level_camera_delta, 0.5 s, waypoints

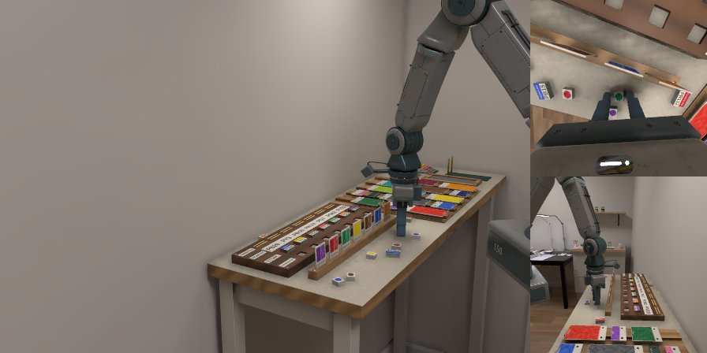R 327 491 1342, 0 100 -1, 20 1 98, 29. Base. Camera 491, -1 25 97, 100 2 0

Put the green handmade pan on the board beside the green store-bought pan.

R501502499500500500484 B500500500
